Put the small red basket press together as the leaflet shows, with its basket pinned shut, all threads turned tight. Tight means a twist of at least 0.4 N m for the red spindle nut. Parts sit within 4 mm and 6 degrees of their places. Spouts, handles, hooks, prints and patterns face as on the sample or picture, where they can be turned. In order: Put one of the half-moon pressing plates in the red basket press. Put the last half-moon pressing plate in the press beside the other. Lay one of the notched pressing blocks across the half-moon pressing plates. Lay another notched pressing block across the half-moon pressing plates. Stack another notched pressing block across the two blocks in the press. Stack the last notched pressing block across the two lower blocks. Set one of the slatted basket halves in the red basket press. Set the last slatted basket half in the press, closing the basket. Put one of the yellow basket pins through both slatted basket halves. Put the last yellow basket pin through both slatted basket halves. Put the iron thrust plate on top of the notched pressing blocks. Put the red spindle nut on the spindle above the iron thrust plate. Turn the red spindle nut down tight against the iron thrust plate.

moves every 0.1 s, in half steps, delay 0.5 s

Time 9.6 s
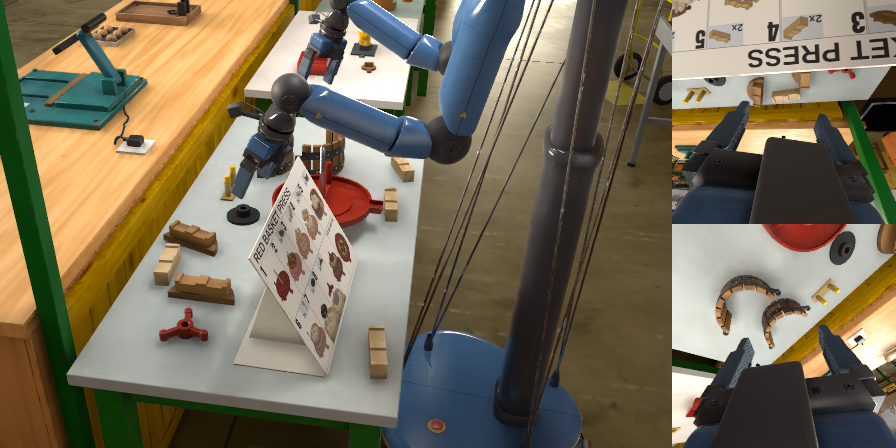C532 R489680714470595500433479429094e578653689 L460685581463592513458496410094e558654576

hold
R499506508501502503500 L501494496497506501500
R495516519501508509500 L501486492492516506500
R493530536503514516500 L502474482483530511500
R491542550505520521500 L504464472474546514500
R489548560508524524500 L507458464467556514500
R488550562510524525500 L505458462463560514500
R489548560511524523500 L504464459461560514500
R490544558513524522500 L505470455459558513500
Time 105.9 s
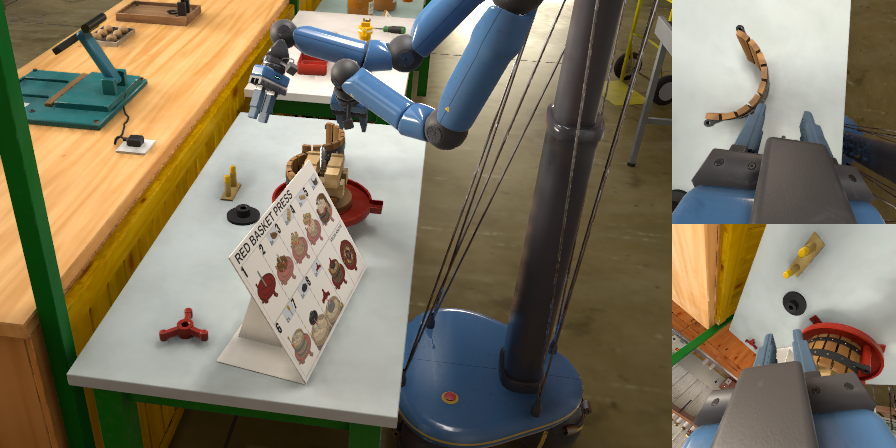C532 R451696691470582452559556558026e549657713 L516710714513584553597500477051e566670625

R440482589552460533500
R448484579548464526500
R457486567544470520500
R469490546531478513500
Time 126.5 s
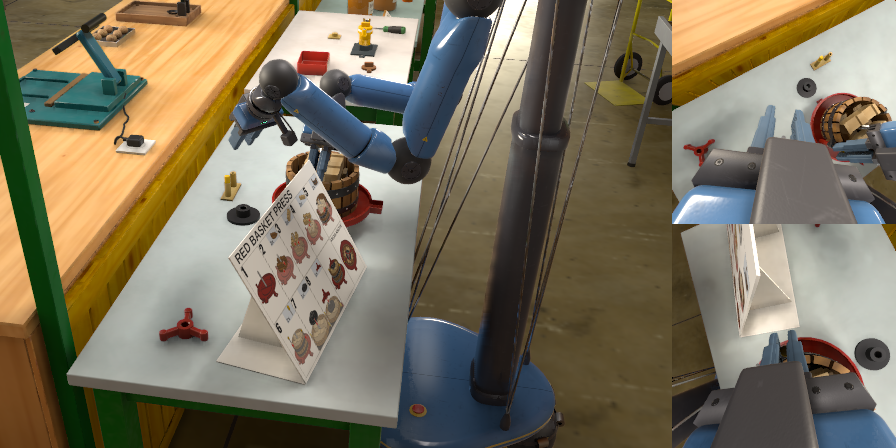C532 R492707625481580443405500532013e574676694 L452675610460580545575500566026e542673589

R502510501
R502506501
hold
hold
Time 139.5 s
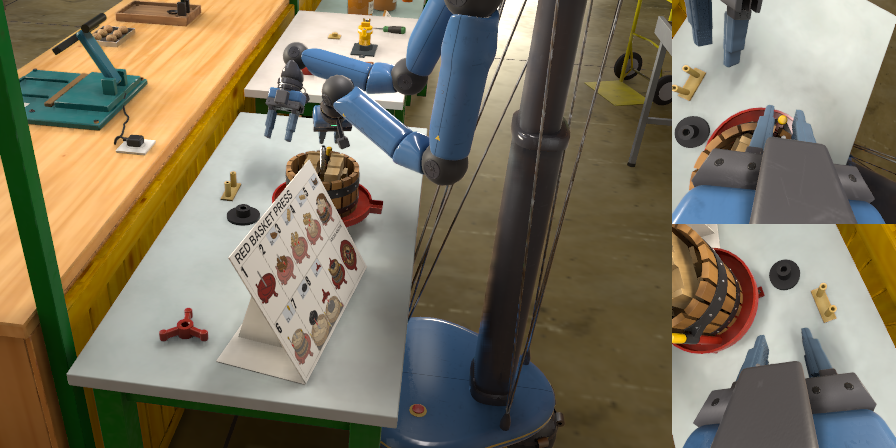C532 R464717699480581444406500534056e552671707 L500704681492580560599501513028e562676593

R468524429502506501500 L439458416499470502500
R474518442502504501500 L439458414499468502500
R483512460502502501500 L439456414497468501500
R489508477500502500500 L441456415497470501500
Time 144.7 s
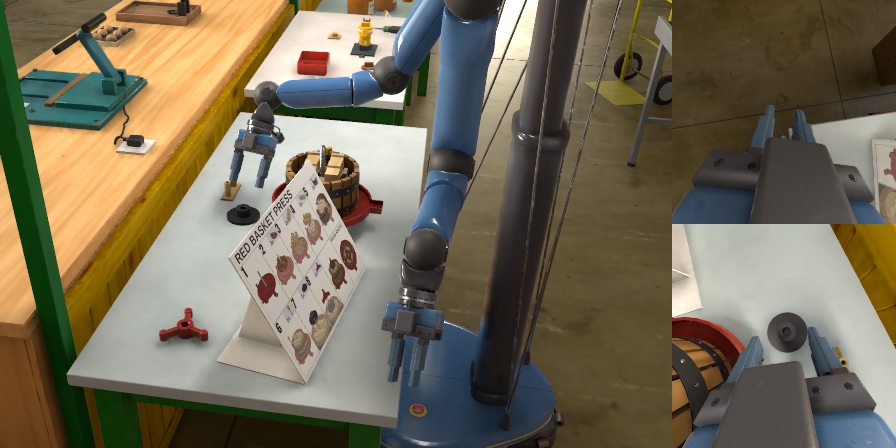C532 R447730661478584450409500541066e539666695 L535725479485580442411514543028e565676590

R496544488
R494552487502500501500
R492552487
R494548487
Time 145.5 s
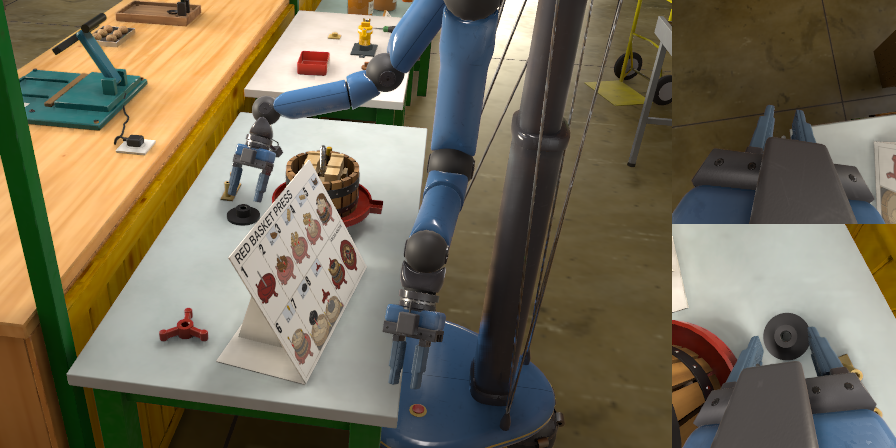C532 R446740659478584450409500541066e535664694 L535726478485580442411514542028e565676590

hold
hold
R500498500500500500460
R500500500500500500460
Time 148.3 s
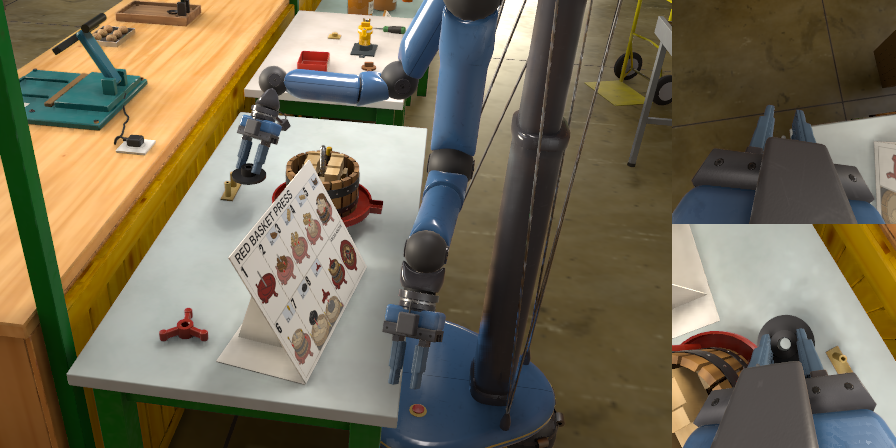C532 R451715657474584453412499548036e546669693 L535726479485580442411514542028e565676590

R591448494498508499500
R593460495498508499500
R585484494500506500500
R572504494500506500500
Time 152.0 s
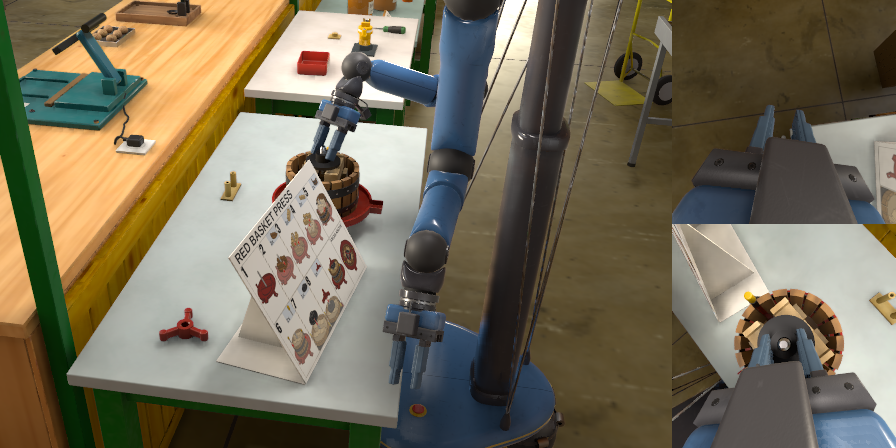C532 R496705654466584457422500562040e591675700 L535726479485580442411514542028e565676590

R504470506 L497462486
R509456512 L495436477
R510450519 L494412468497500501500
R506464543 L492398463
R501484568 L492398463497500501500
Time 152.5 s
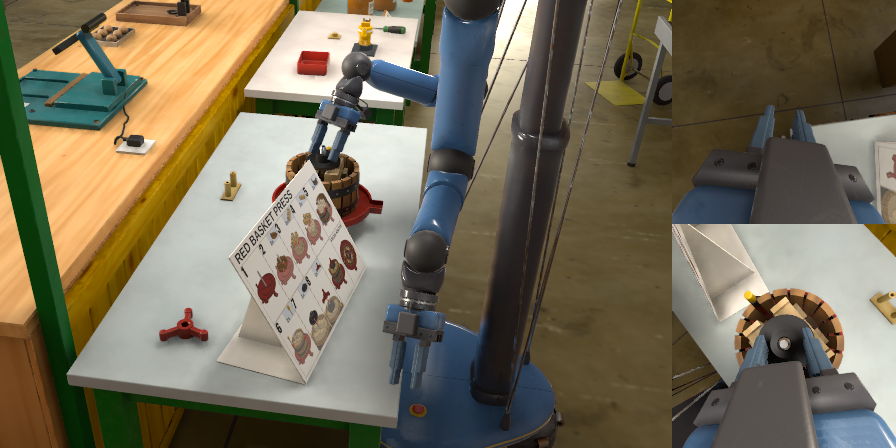C532 R496705654466584457422500562051e591675700 L535725479485580442411514542028e565676590

R497502586 L493408468497500501500
R493512595 L495422473
R493516597 L496444482
R493516597 L496466488
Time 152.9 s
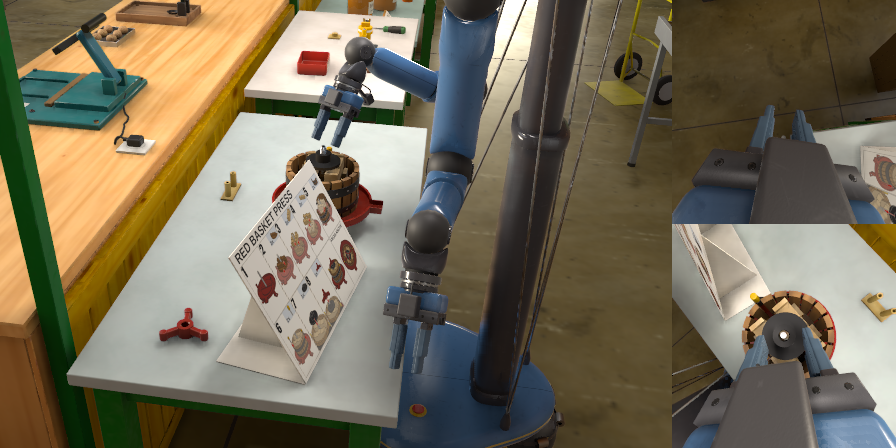C532 R498695658466584457422500562051e590675700 L534710473485580441411514542028e563676585

R493516595 L498484493
R494516593
R494512583
R495510568
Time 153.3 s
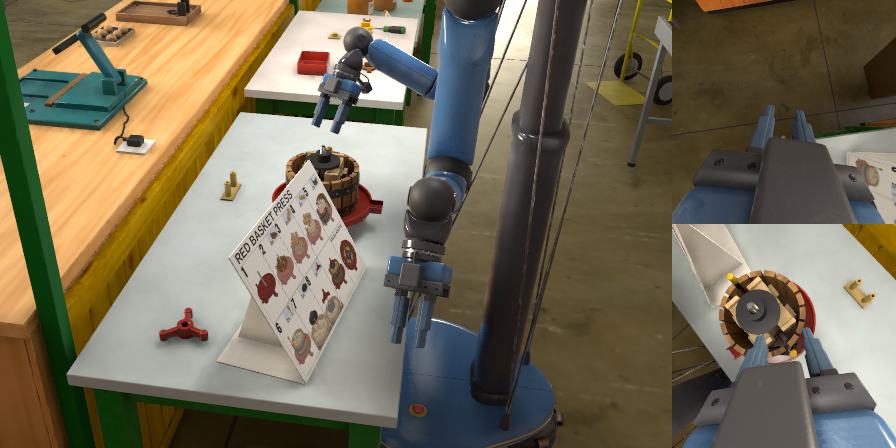C532 R497696677466584457422500562051e592675697 L533691466485579440410514542028e561674574

R496508545
R499506527
R500502513
hold
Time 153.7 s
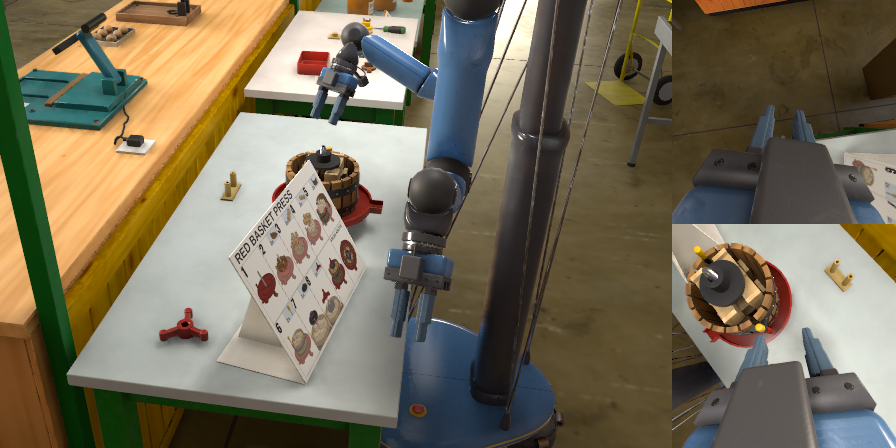C532 R496699697466584457422500562051e587676695 L532688465485579440410514542028e560674571

hold
R500498500
R500490500e500490500 L499490502e501490504
R500474500e500474500 L499474502e501474504
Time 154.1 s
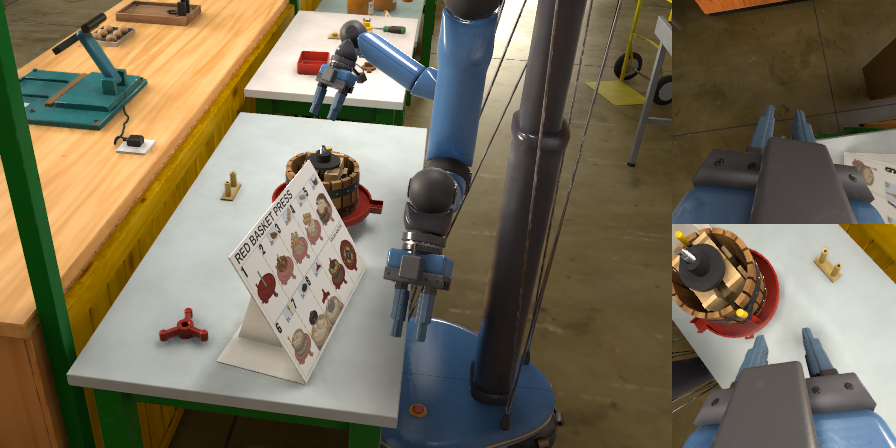C532 R495701706466584457421500562051e583676696 L532688465485579440410514542028e560674571

R500458500e500462500 L500458500e499462502
R500450500e497458501 L501450498e499458497
R500450500e497458501 L501450498e501458498
R500456500e500458500 L500454500e500458500
R500466500e503458499 L500464500e502460505
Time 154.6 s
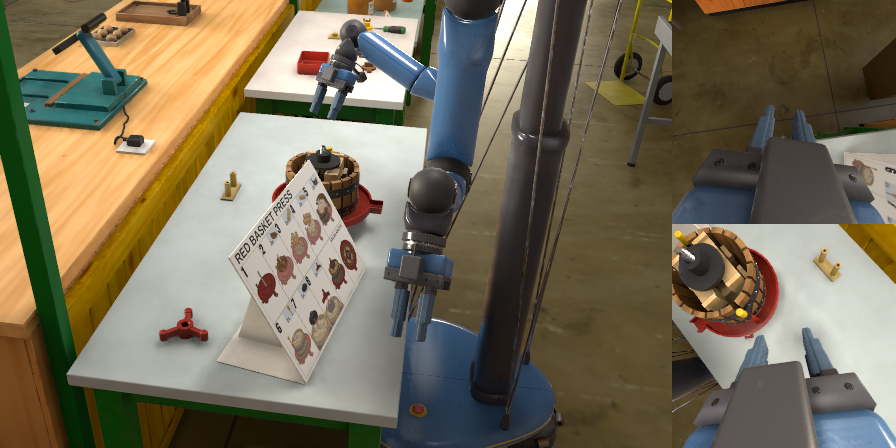C532 R495700706466584457422500562051e582675696 L532687465485579440410514542028e560673571

R500482500e503470497 L500480500e502470507
hold
hold
R500498500 L500500500
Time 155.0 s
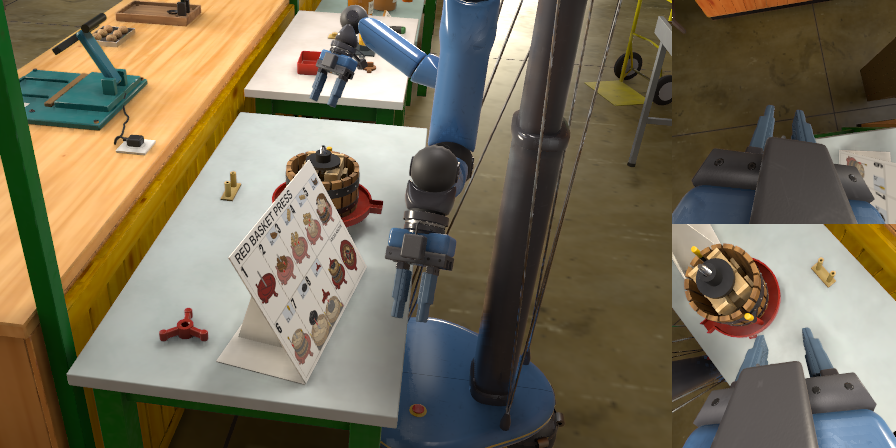C532 R495690706466584457422500562051e582666697 L532677465485579440410514542028e560664570

hold
hold
B499501497
B498503490
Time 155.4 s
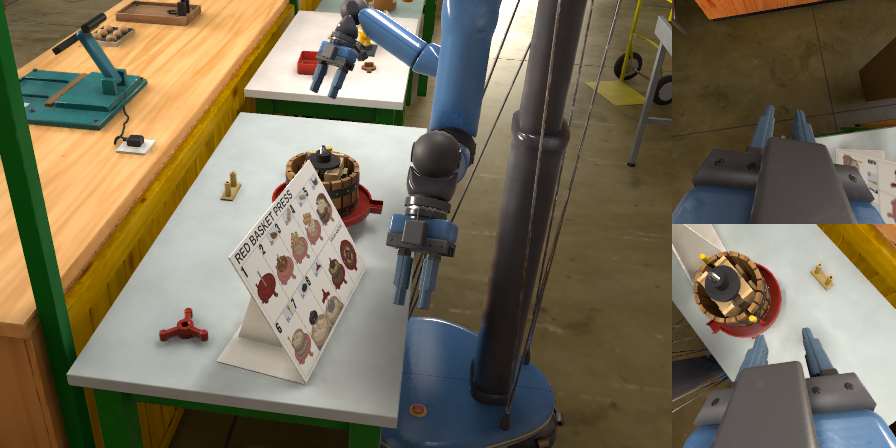C532 R495685706466584457422500562051e583660696 L532672465485579440410514542028e560658571

B496505480
B494507471
B492510462
B491512454
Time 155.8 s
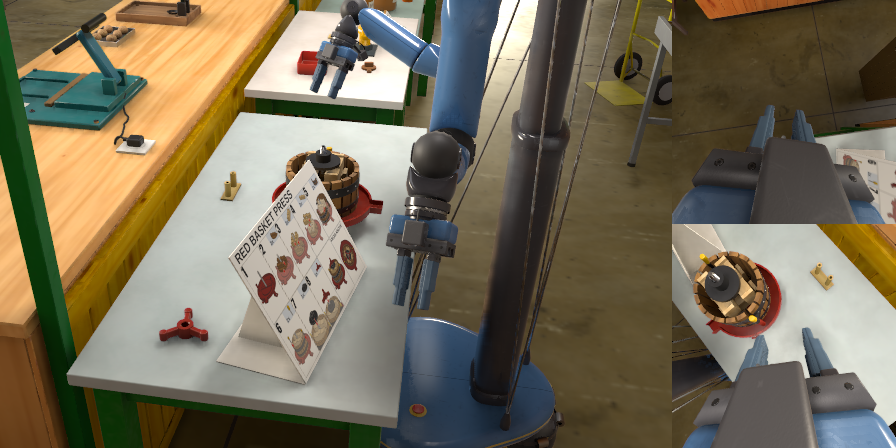C532 R495685706466584457422500562051e582660696 L532672465485579440410514542028e560658571

B490514446
B489515440
L500500500 B488517434
B487519429
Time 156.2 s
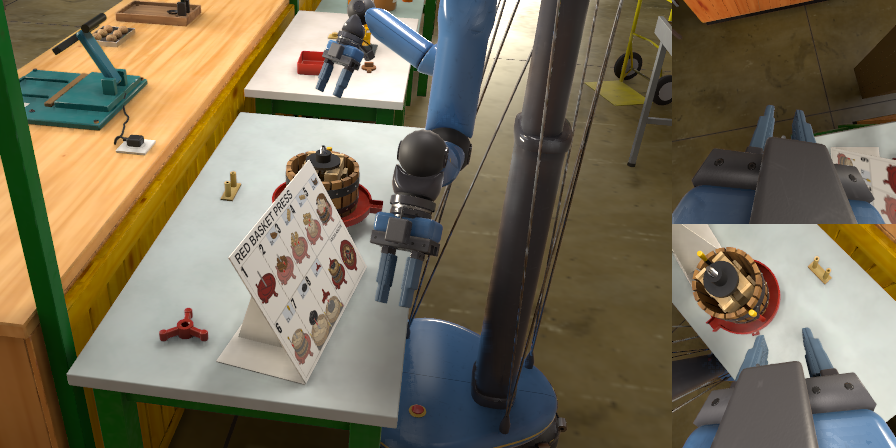C532 R500685710464584459425500566051e587660695 L524672467481579441413514547028e557658571

B486520425
B485520422
L501500498499500502500 B485521420
B485521420
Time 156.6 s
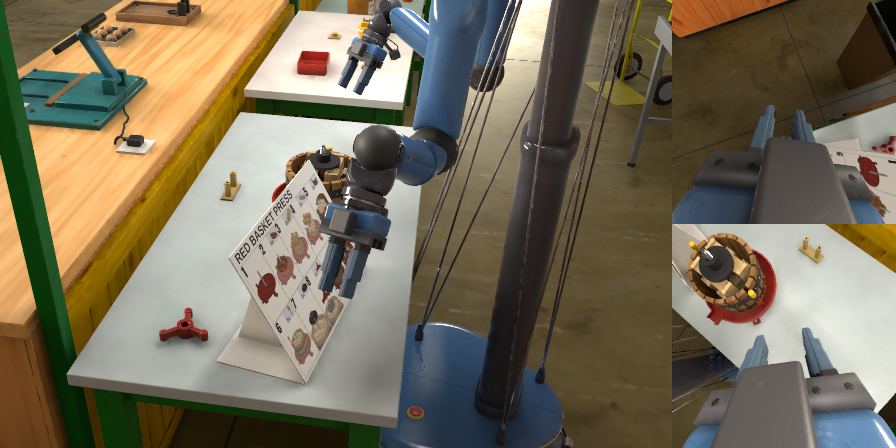C532 R515685717458584466437500577051e599660688 L500672473472579445422514560028e550658571

B485521421
B486520422
B486520425
B487518429
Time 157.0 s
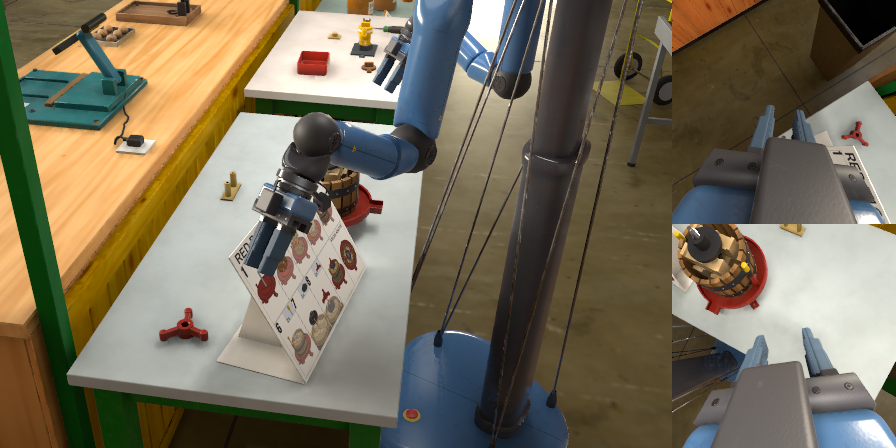C532 R539685723451584476456500590051e614660676 L469672489461579453437514576028e539658573

B487517433
B488516439
B490514446
B491512454
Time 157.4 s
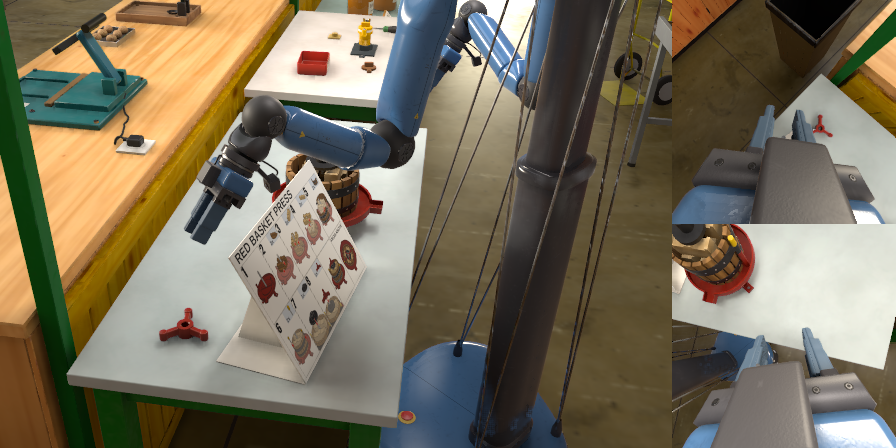C532 R565685723447584488479500598051e626660660 L441672513450578464457514589028e529658577

B493509462
B494507470
B496505479
B497503488
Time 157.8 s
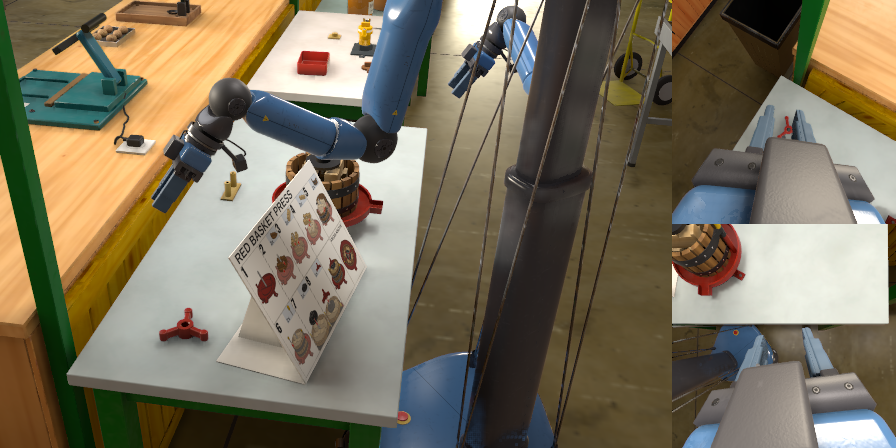C532 R586685718446584500499500600051e633660644 L422672538443578475477514596028e522658583

hold
hold
hold
hold
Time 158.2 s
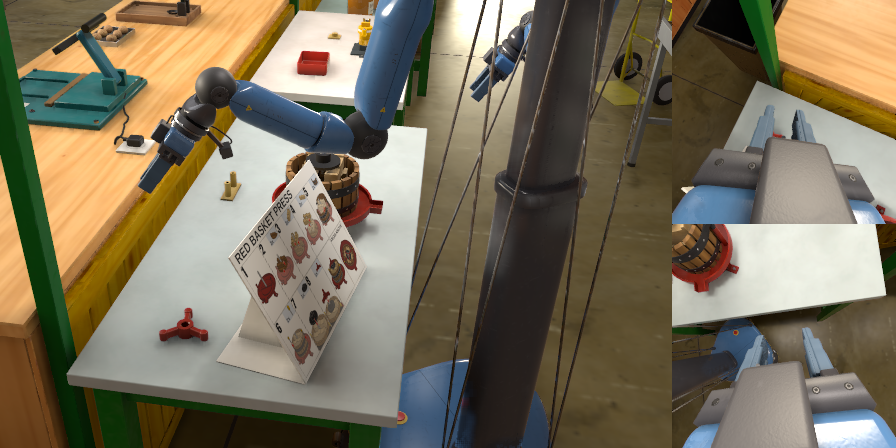C532 R598685713446584506512500599051e636660634 L413672554441578482489514598028e518658587

L502516494499500496540
L505536485502500488540
L506562470503500480540
L506584460505500474540
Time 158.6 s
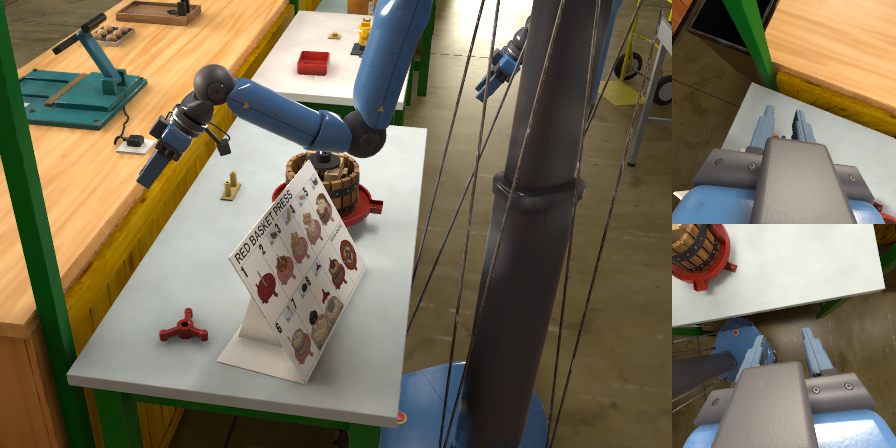C532 R601685712446584507514500599051e636660632 L412672557440578483491514599028e517658588

L506596453506498470540
L511598453507498469540
L518600462508500467531
L525600471508500467500
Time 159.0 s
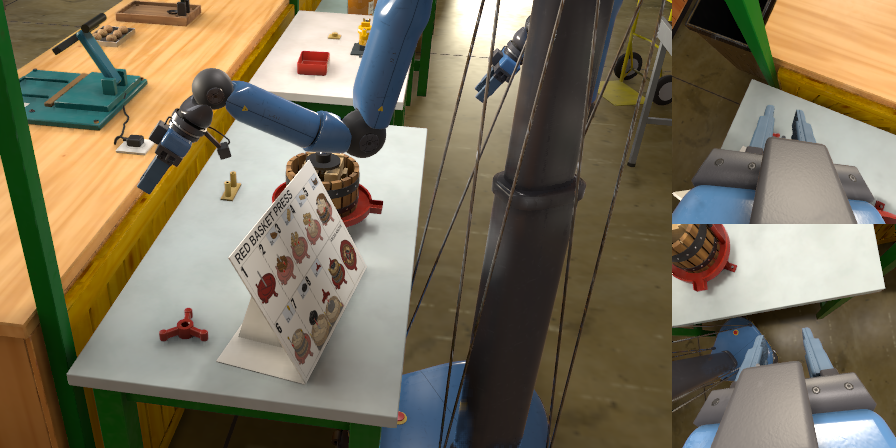C532 R601685713446584507514500599051e636660632 L412676556443581483491514599028e517658587

L536600483510500467500
L544596497511500468500
L547586506510500472500
L543570509508500477500
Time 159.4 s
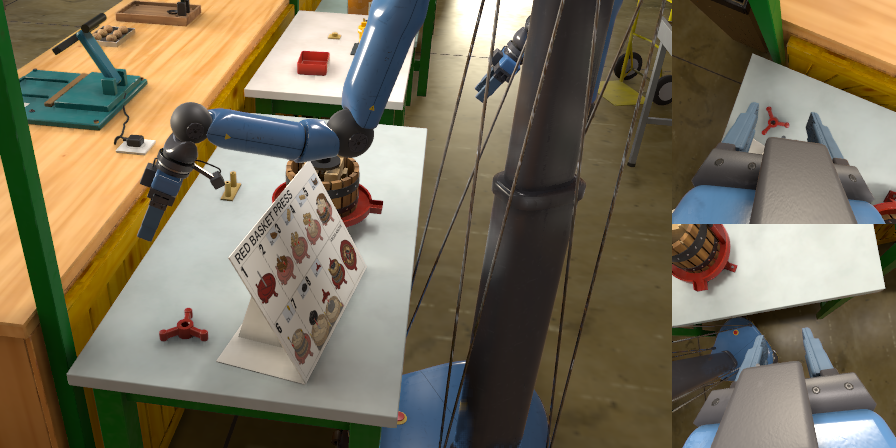C532 R600685712446584507514500599051e636660632 L414696547462592487493511599077e509655583

L533546510506500483500
L521526507503500491500
L509510505501500496500
hold
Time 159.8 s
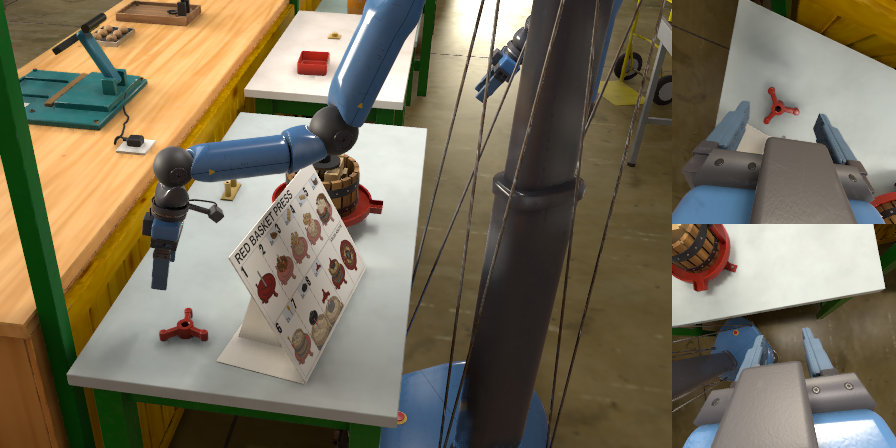C532 R600685712446584507514500599051e636660632 L421718543486599495496505600094e502652578

L500500500
hold
L500502500
L498514499
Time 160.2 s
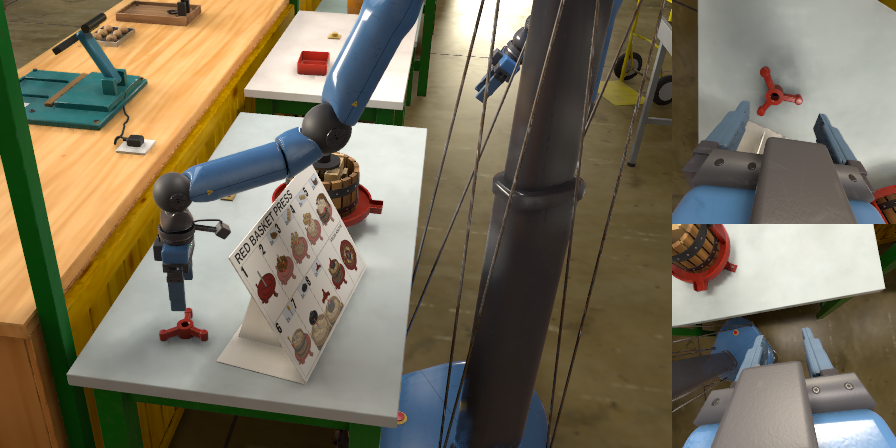C532 R600685712446584507514500599051e636660632 L428730544499600500496500600094e499650577

L498528499
L500544500
L501556498
L499556497500502500500
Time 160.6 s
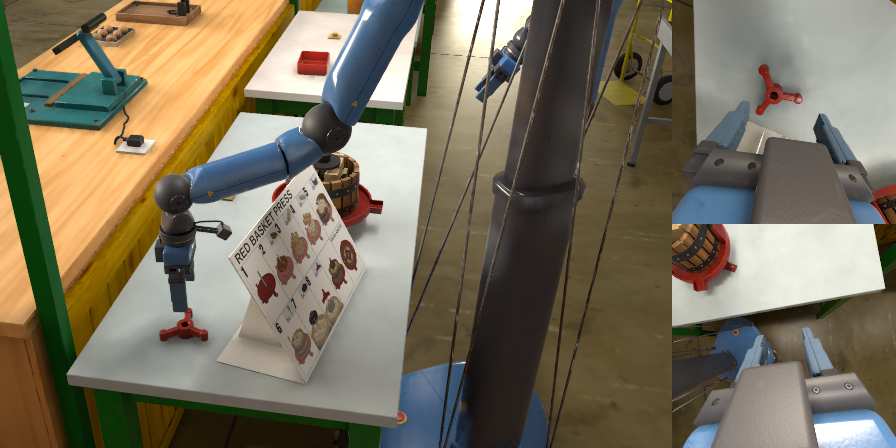C532 R600685712446584507514500599051e636660632 L429730545500600500496500600094e499650577

L500550500
L500538500
L500524500
L500510500
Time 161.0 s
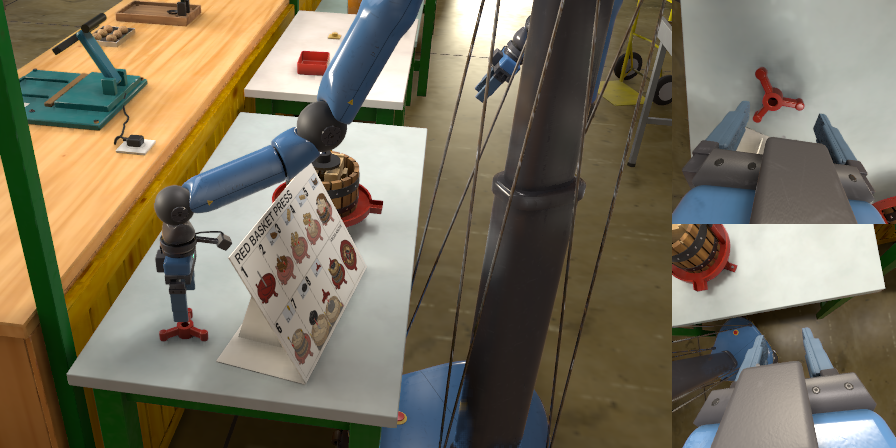C532 R601685712446584507514500599051e636660632 L429738545500600500496500600094e497649575

hold
L502500501
hold
L500500500
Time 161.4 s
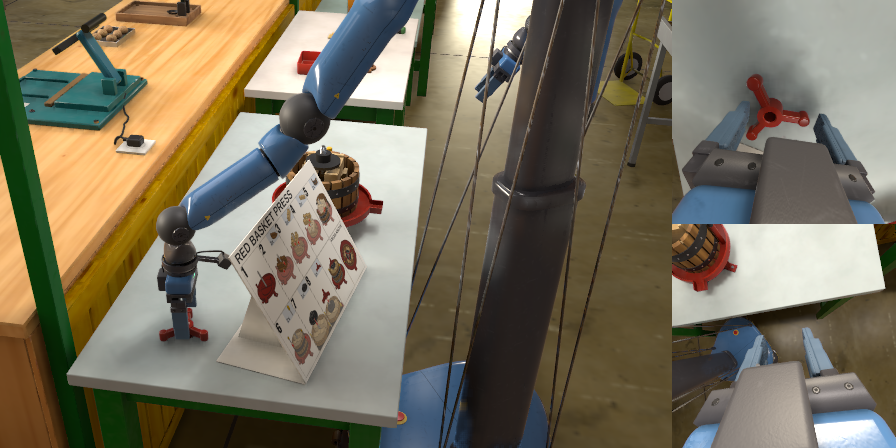C532 R600685712446584507514500599051e636660632 L428748544500600500497500600094e489644572

hold
L500500500500500500460
L500500500500500500460
L500500500500500500460
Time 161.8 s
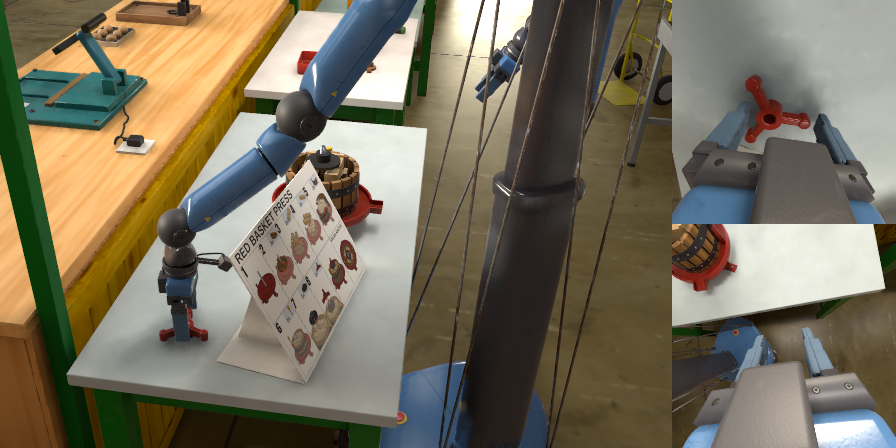C532 R601685712446584507514500599051e636660632 L429749545500600500497500600094e487642571

L500498500500500500460
L500498500500500500460
L500498500500500500490
L500498500500500500490
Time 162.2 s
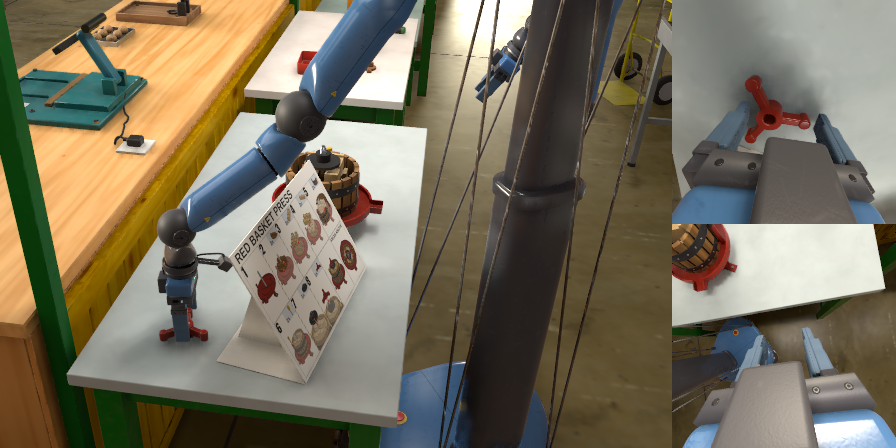C532 R600685712446584507514500599051e636660632 L429749545500600500497500600093e487642571

L500498500500500500490
hold
hold
hold
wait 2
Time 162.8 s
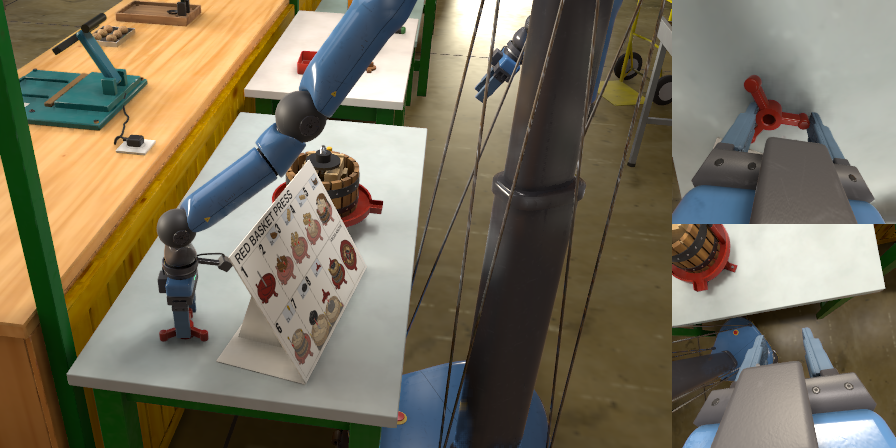C532 R600685712446584507514500599051e636660632 L429749545500600500497500600071e487642571

hold
hold
L501496498
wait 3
L500484500
L501466504
L502452524500506500500
L502444547500512500500
L504446572500518500500
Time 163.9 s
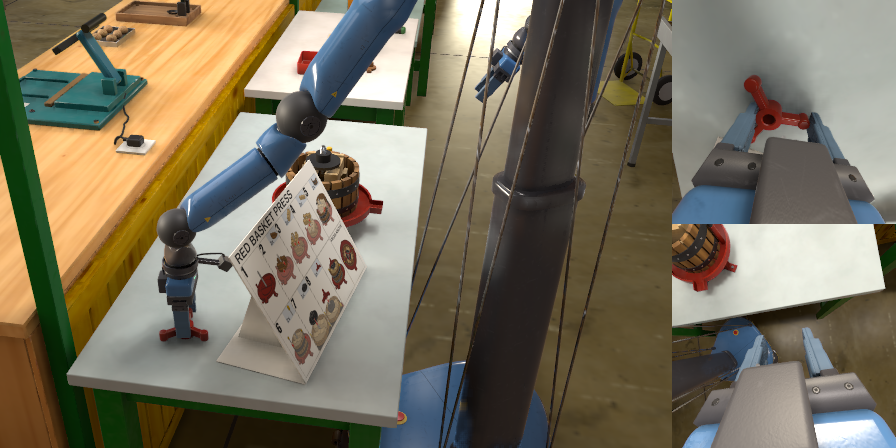C532 R600685712446584507514500599051e636660632 L429749544500600500497500600071e487642571

L503450586500522500500
L503452592500524500500
L502452594502524501500
L502454594502524501500
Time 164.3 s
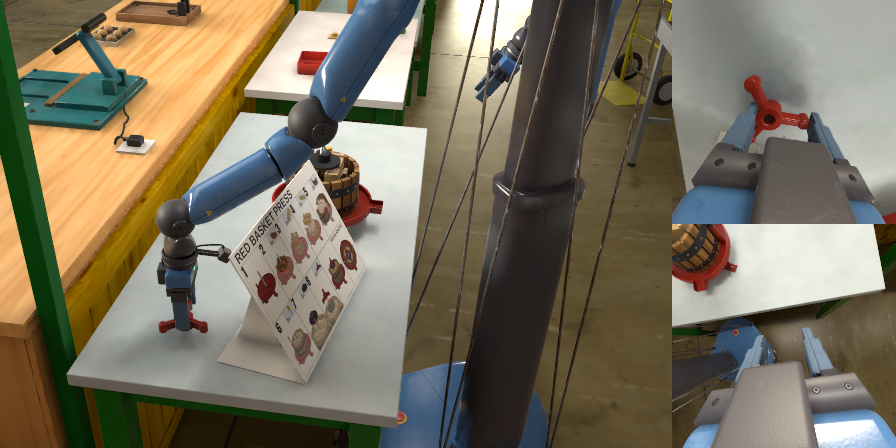C532 R600685712446584507514500599051e636660632 L429743546500600500499500600071e494648575

L502454594500524500500
L504454595500524500500
L507454598500526500500
L514458598502526501500
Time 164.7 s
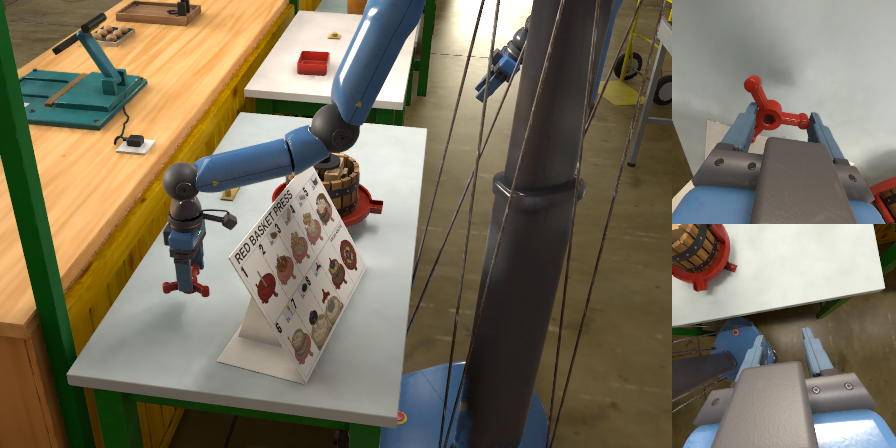C532 R600685713446584507514500599051e636660632 L430731564500600500514500599071e504654585

L521462597502526501500
L529466596500526500500
L536468594500524500500
L543474592502524501500
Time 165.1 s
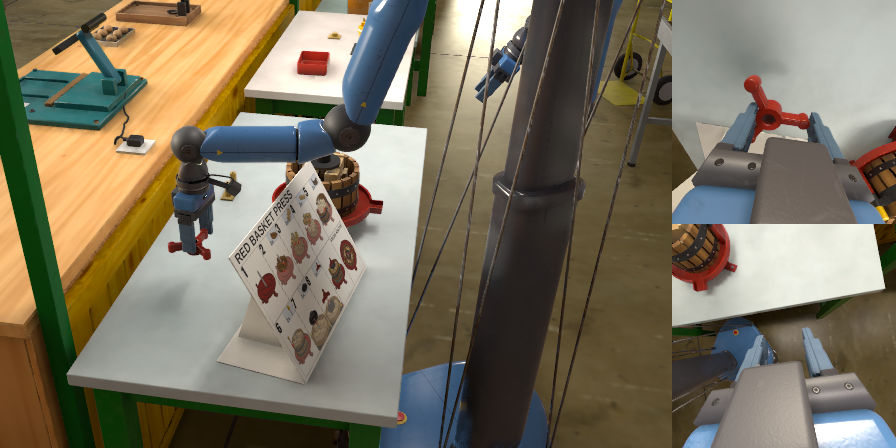C532 R600685712446584507514500599051e636660632 L430722585500600500532500595071e510656591

L550478590502526501500
L553480589500526500500
L556482588500524500500
L556482588500524500500
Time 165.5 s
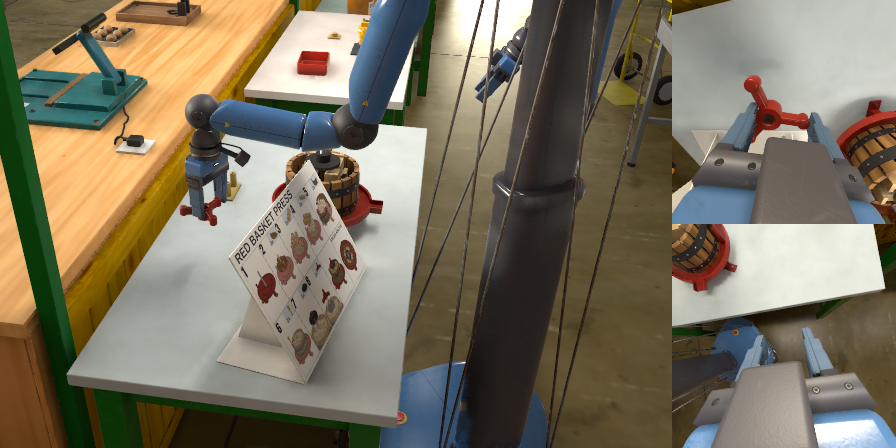C532 R600685713446584507514500599051e636660632 L435713607500600500550500587071e514657596

L557482589500524500500
L557482590502524501500
L555482590503524499500
L556482588501524498500
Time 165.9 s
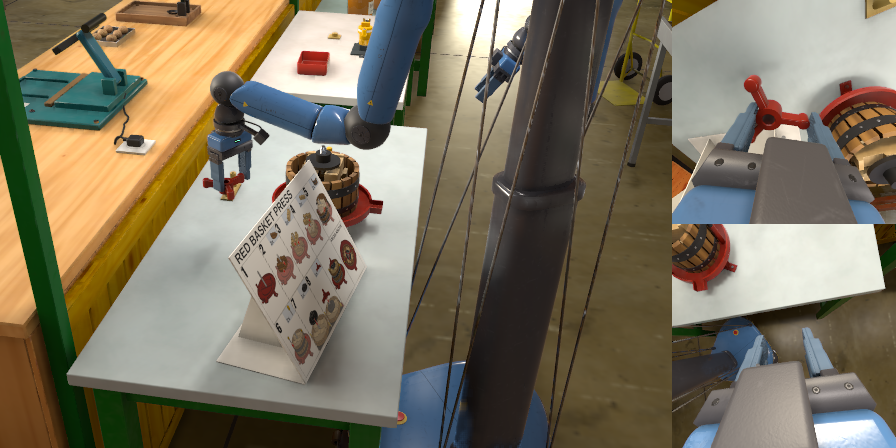C532 R600685712446584507514500599051e636660632 L446708626500600500566500575071e521659599

L556482588500524500500
L555482590502524501500
L555482590502524501500
L557482590500524500500
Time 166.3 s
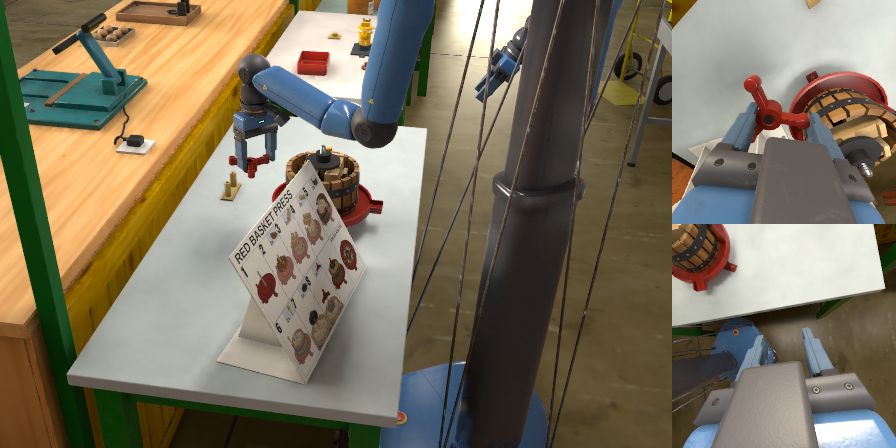C532 R600685713446584507514500599051e636660632 L458705646499600500578501562071e524659602

L557480590500526500500
L555480590501526498500
L556482588503524499500
L556480588502524501500
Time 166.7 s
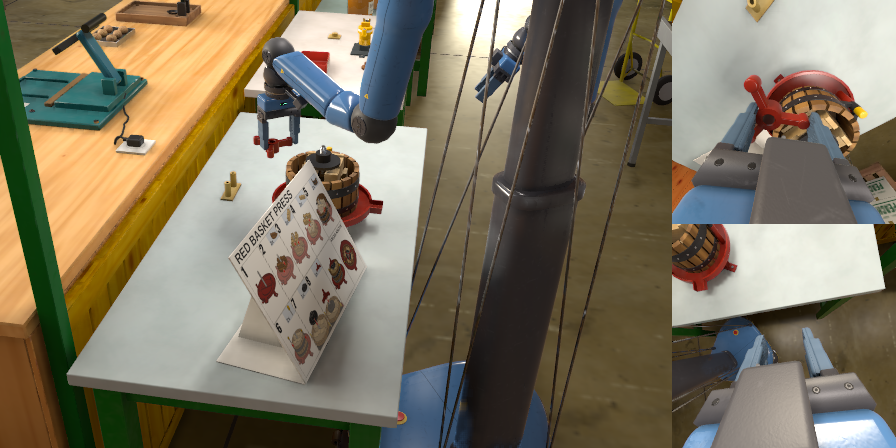C532 R600685713446584507514500599051e636660632 L471701665500600500589500547071e524658607

L557480589500524500500
L557480589500524500500
L557480589502524501500
L556480588502524501500
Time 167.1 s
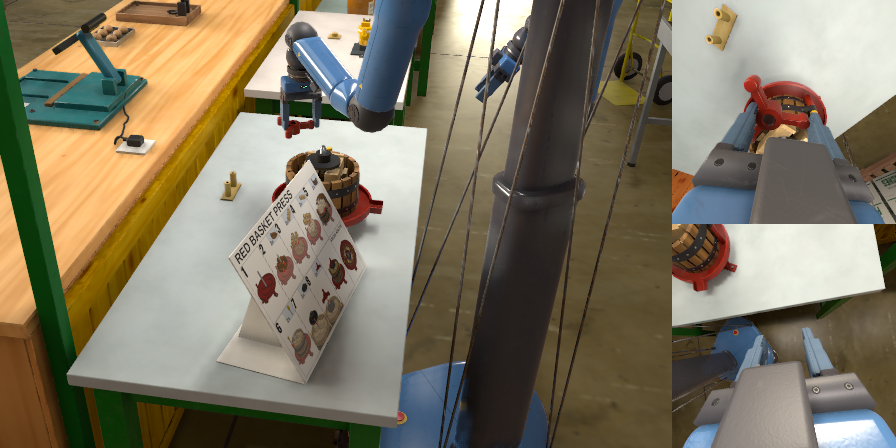C532 R600685713446584507514500599051e636660632 L483697685500600500596500529071e523656617

L554480587500524500500
L547480576500522500500
L538482565502518501500
L524486545502512501500
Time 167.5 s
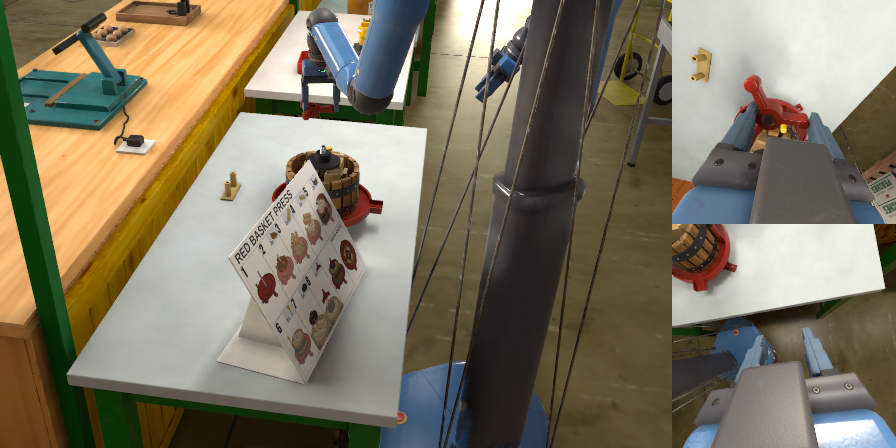C532 R600685713446584507514500599051e636660632 L496694704500600500599500511071e523651631

L514490526502508501500
L505494510
L501496503
hold
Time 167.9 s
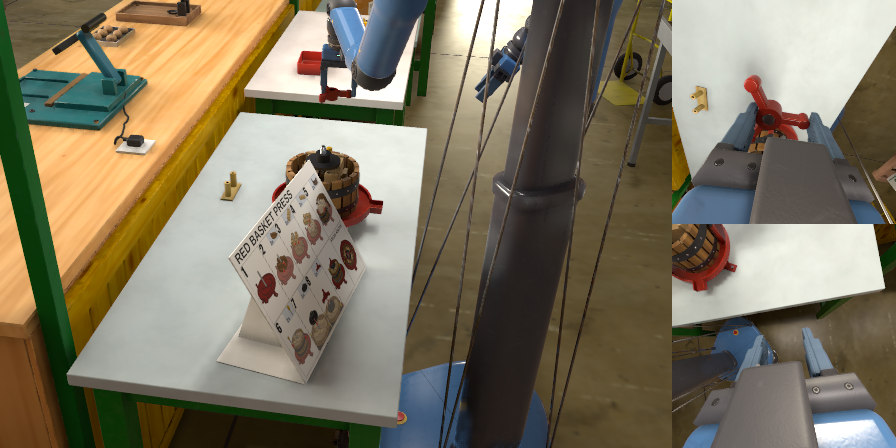C532 R600685713446584507514500599051e636660632 L507690723500600500600500493071e525643646

hold
B500500501
B498500508
B494499520
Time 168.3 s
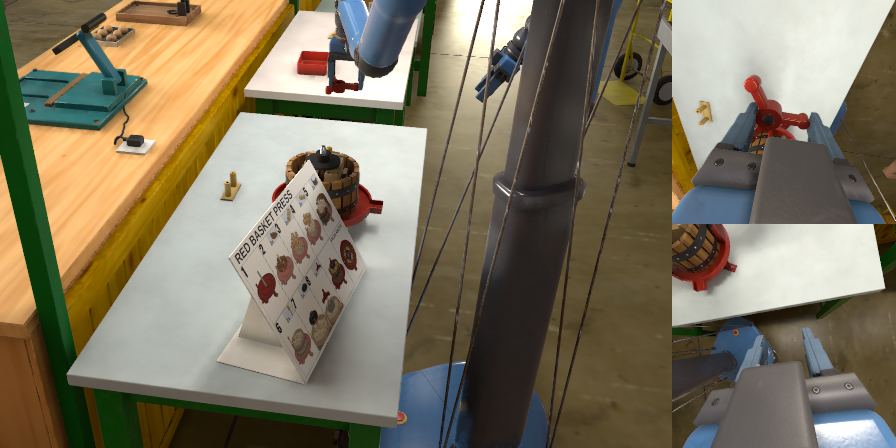C532 R601685713446584507514500599051e636660632 L511688730499600501599501486071e526639651

B489499535
B484499549
B481498559
B479497566
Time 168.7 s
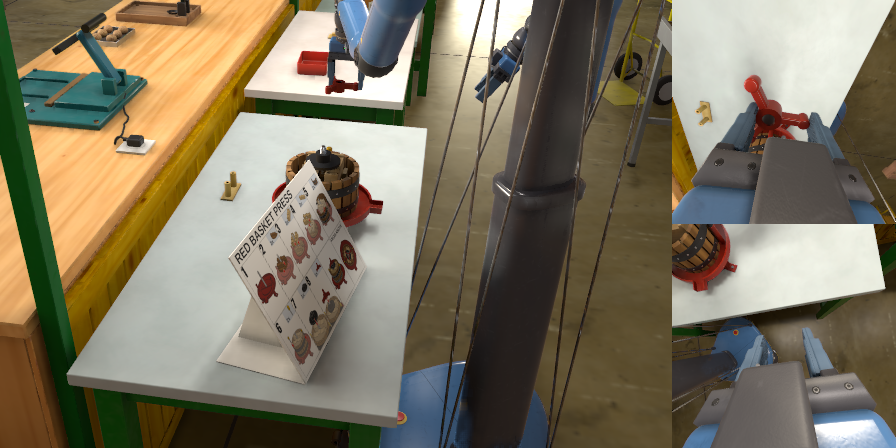C532 R600685713446584507513500599051e636660632 L511688730499600501599501486071e526639651

B478497570
L502496501500500500500 B478497572
B479497570
L502498501 B481497564
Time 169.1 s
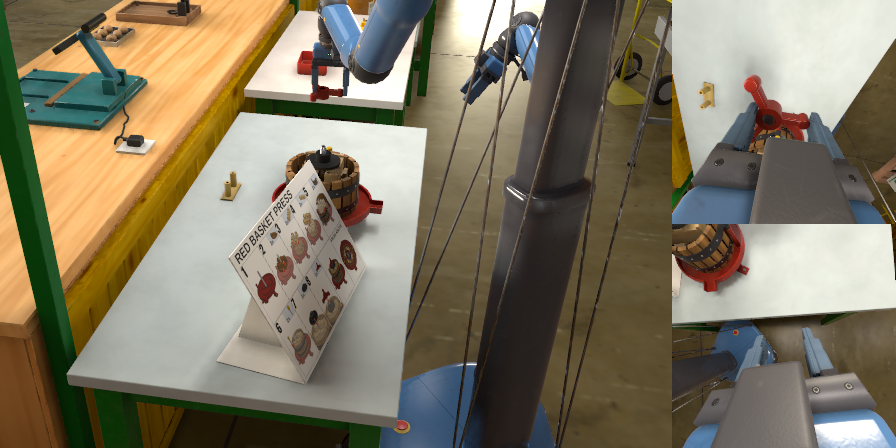C532 R589685708446584500501500600051e634660632 L498689715499600500600501498071e523639641

B484498555
B487499544
B491499532
B495500517
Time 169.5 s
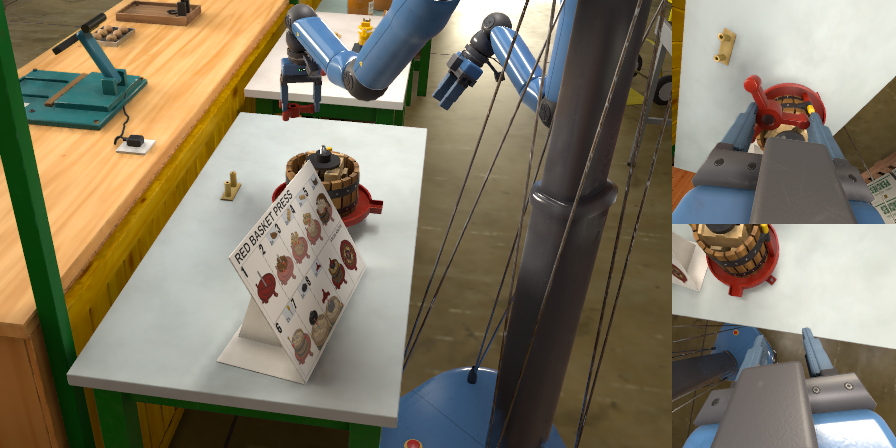C532 R570685696447584489480500598051e631660632 L480688682500600501598500520071e520639616

hold
hold
hold
hold
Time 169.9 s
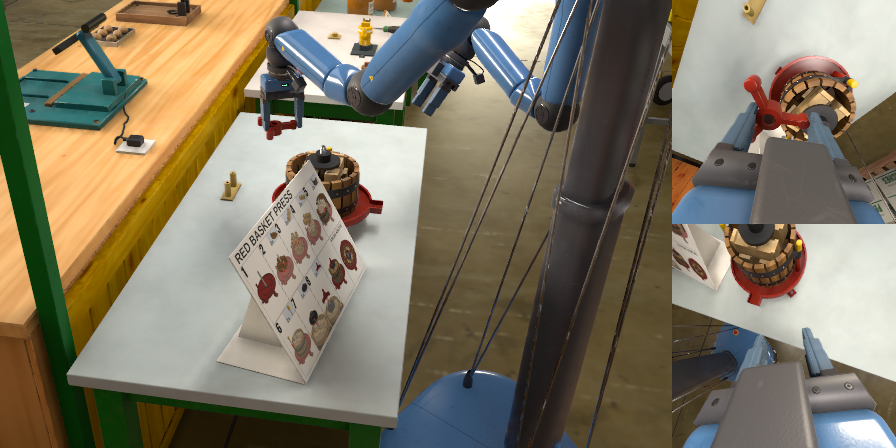C532 R558685685449584481465500594051e628660631 L471688657499600501594500535071e521639597

hold
hold
L515496499
L533498501
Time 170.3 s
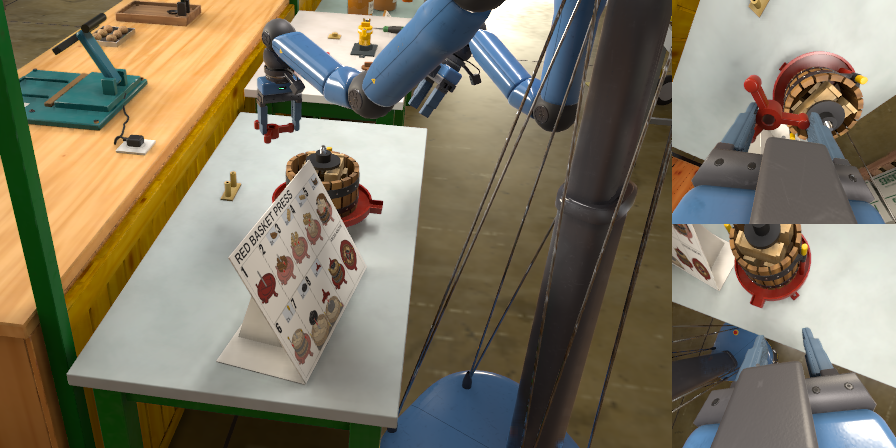C532 R556685684450584480463500593051e627660631 L470688655499600500593500537071e521639593

L558500504
L580500503
L594500504
L597500503
